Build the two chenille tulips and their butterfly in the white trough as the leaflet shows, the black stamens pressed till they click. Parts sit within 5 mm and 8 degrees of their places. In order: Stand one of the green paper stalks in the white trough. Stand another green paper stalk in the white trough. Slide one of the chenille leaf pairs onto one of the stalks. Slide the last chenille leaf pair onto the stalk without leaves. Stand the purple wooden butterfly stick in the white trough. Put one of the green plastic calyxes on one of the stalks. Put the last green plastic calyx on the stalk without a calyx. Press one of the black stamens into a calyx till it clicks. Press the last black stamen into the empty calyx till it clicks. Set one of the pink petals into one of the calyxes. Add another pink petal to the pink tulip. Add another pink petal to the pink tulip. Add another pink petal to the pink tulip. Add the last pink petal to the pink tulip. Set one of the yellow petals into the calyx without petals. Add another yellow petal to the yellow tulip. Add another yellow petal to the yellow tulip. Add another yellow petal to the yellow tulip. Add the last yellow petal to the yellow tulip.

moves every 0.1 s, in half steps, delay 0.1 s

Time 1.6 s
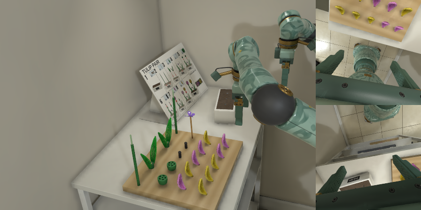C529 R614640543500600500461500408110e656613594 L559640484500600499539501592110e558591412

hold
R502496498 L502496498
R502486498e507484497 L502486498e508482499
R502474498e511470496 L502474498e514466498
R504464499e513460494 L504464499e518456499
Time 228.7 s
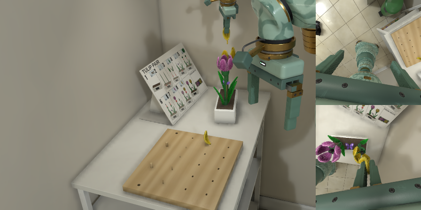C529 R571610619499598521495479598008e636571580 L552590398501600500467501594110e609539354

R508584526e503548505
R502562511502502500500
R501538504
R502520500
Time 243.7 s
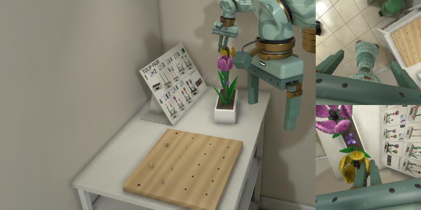C529 R565632619481598505409481536008e638581580 L552590398501600500467501594110e609539354

R500508500
R500508500
R502506500
hold
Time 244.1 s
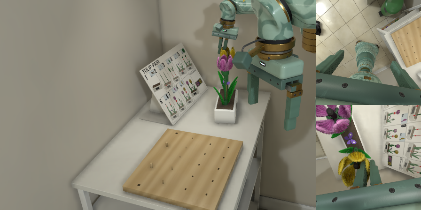C529 R565634619481598505409481536008e638582580 L552590398501600500467501594110e609539354

hold
hold
hold
R502500498
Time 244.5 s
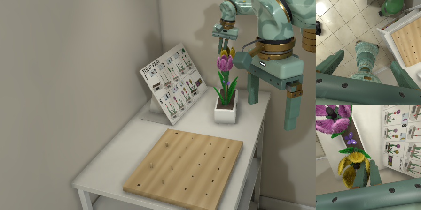C529 R565635619481598505409481536008e638582580 L552590398501600500467501594110e609539354

hold
R502498498
hold
hold
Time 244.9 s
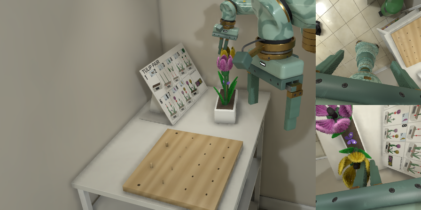C529 R566635619481598505409481536008e638582580 L552590398501600500467501594110e609539354

R500500500500500500513
hold
hold
hold
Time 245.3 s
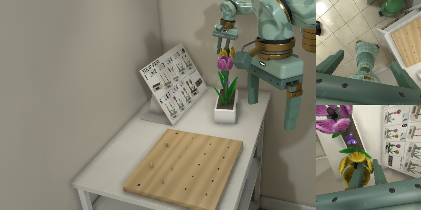C529 R566635619481598505409481536021e638582580 L552590398501600499467501594110e609539354

hold
hold
hold
R504480499
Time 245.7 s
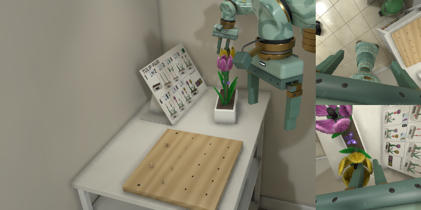C529 R566635619481598505409481536021e638582580 L552590398501600499467501594110e609539354

R509460497
R511436494500502500500
R512420492498508498500
R511428482497530493500e501468496
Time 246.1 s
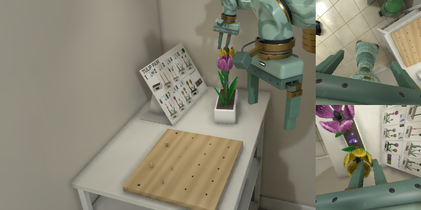C529 R567626618481598505409480536021e639578580 L552590398501600499467501594110e609539354

R509444471496552489500
R508454465492568487500
R507458459490576486500
R507462459488572488500e484480499
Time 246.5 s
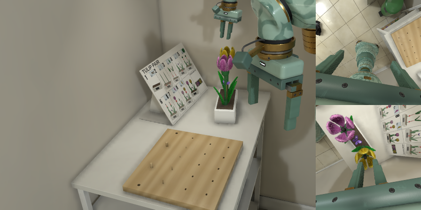C529 R569613613490599507426488566021e639570579 L552590398501600499467501594110e609539354

R506466463488564490500
R507476473491546494500
R503486482494530497500
R502492490496514497500
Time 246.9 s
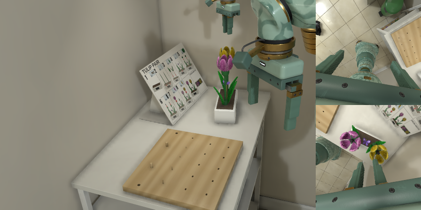C529 R571606605499600502464498593021e636566579 L552590398501600499467501594110e609539354

hold
hold
hold
R502500500500500500540
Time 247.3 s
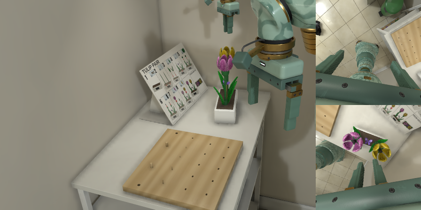C529 R571605604500600500470500595021e636565578 L552590398501600499467501594110e609539354

R502500500500500500540
R500498500500500500540
R500498500500500500540
R500500500500500500540
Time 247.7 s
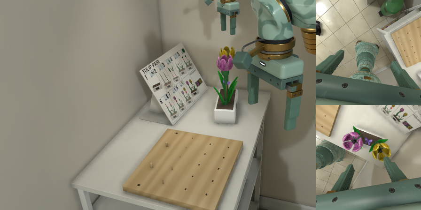C529 R571605604500600500470500595084e636565578 L552590398501600500467501594110e609539354

hold
hold
hold
hold
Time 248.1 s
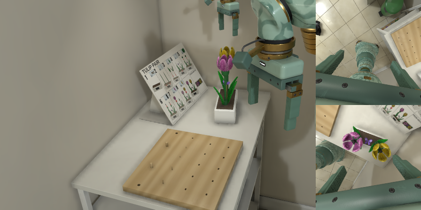C529 R571605604500600500470500595110e636565578 L552590398501600500467501594110e609539354

hold
hold
hold
hold
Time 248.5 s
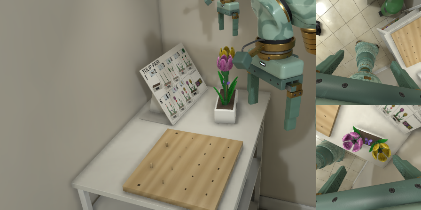C529 R571605604500600500470500595110e636565578 L552590398501600500467501594110e609539354

done
